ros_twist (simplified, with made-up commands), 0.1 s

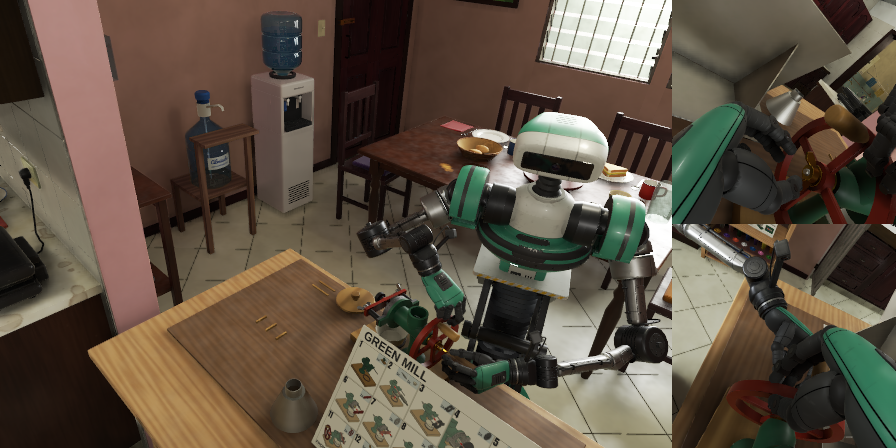R 425 -152 212, -14 8 -99, 50 87 0, 8, tips 15 35 124, 24 57 125, 6 58 125, -10 43 56, -22 42 51. L 484 -122 137, -29 -94 -16, -95 30 -1, 22, tips 15 -28 124, 24 -65 125, 6 -65 125, -10 -40 66, -21 -39 60. Base. Camera 1381 -64 1026, -78 -33 -52, -41 91 4

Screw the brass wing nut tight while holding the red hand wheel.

right_twist: {linear: {x: -0.025, y: -0.002, z: -0.007}, angular: {x: -0.14, y: -0.27, z: -0.01}}
right_gripper: {position: 0.000}
right_thumb: {thumb_x: 0.000, thumb_y: 0.000, thumb_z: 0.000}
right_index: {index_x: 0.000, index_y: 0.000, index_z: 0.000}
right_middle: {middle_x: 0.000, middle_y: 0.000, middle_z: 0.000}
right_ring: {ring_x: 0.000, ring_y: 0.000, ring_z: 0.000}
right_little: {little_x: 0.000, little_y: 0.000, little_z: 0.000}
left_twist: {linear: {x: 0.003, y: 0.001, z: 0.005}, angular: {x: 0.00, y: 0.00, z: 0.00}}
left_gripper: {position: 0.021}
left_thumb: {thumb_x: 0.000, thumb_y: 0.000, thumb_z: 0.000}
left_index: {index_x: 0.000, index_y: 0.000, index_z: 0.000}
left_middle: {middle_x: 0.000, middle_y: 0.000, middle_z: 0.000}
left_ring: {ring_x: 0.000, ring_y: 0.000, ring_z: 0.000}
left_little: {little_x: 0.000, little_y: 0.000, little_z: 0.000}
cmd_vel: {linear: {x: 0.000, y: 0.000}, angular: {z: 0.00}}
